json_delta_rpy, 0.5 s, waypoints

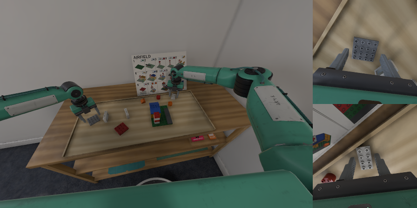R 732 -195 22, 0 1 -100, -34 -94 0, 47. L 559 361 43, -1 0 -100, 61 -80 -1, 77. Base. Camera 136 -6 570, 68 -6 -73, -9 -100 0

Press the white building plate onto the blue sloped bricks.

{"right": {"position": {"x": 0.0, "y": 0.4, "z": -1.9}, "grip": 0.18}, "left": {"position": {"x": -0.1, "y": 0.1, "z": -0.6}}, "base": {"forward": -0.1, "left": 0.1, "turn_left": 0.0}}
